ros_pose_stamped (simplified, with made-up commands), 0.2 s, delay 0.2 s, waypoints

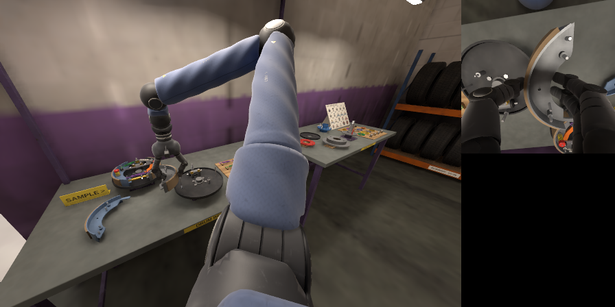R 485 -605 162, 0 1 -100, 84 55 0, 45, tips 0 -33 176, 15 35 178, -15 35 178. Base. Head -76 27. Camera 76 -97 576, 22 -86 -46, -97 -24 0
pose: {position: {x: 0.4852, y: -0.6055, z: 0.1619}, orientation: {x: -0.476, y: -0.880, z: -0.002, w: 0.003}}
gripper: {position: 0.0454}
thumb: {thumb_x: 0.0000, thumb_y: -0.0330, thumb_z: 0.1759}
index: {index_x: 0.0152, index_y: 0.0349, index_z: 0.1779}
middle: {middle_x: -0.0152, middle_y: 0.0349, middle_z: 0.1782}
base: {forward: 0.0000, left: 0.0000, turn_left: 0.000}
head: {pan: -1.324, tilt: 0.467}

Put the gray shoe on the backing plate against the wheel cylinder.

pose: {position: {x: 0.4092, y: -0.6865, z: 0.1635}, orientation: {x: -0.476, y: -0.880, z: 0.000, w: 0.001}}
gripper: {position: 0.0307}
thumb: {thumb_x: 0.0000, thumb_y: 0.0007, thumb_z: 0.1622}
index: {index_x: 0.0152, index_y: 0.0069, index_z: 0.1690}
middle: {middle_x: -0.0152, middle_y: 0.0072, middle_z: 0.1698}
base: {forward: -0.0001, left: 0.0000, turn_left: -0.001}
